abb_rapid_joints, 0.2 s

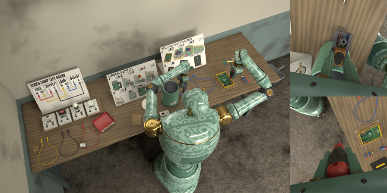R joints 168 69 -123 106 -125 156 -118, 351 -389 419, 0 0 -100, 100 -2 0, 32. L joints 93 -5 -72 71 128 -133 -137, 486 -74 206, -1 0 -100, -98 -18 1, 21. Torso joints 307. Base. Camera -588 352 1862, 52 -6 -85, -17 -99 -3
T_ROB_R: MoveAbsJ [168.1,68.7,-122.7,106.0,-124.8,155.6,-117.7], vmax, fine, tool0;
T_ROB_R: g_MoveTo 32.0;
T_ROB_L: MoveAbsJ [92.8,-5.1,-72.4,70.7,127.9,-133.1,-136.8], vmax, fine, tool0;
T_ROB_L: g_MoveTo 20.7;
Set_torso [307.2];
Set_base [0.0,0.0,0.0];

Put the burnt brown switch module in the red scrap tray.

T_ROB_R: MoveAbsJ [168.0,68.7,-122.6,106.0,-124.8,155.6,-117.7], vmax, fine, tool0;
T_ROB_R: g_MoveTo 0.0;
T_ROB_L: MoveAbsJ [93.3,-5.1,-72.4,70.6,128.6,-133.4,-136.6], vmax, fine, tool0;
T_ROB_L: g_MoveTo 0.0;
